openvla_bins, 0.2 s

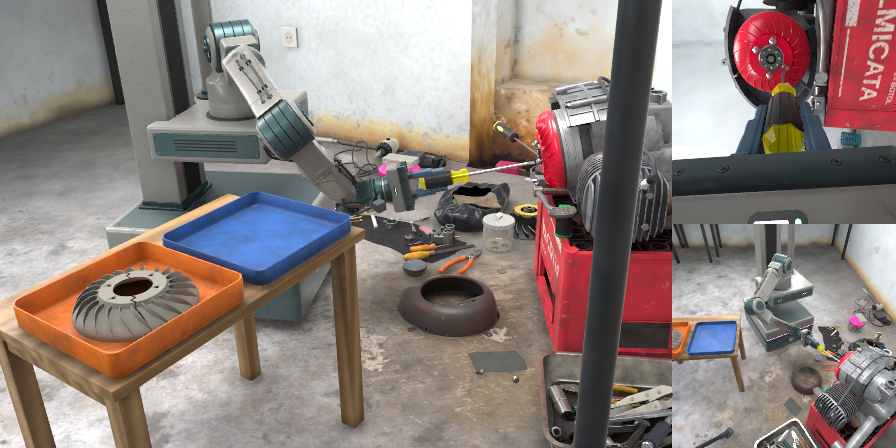R 247 -105 1679, 96 -17 -21, 24 91 34, 31. Base. Camera 952, -6 -91 -42

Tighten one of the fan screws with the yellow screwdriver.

128 129 128 41 143 147 49 128 128 128
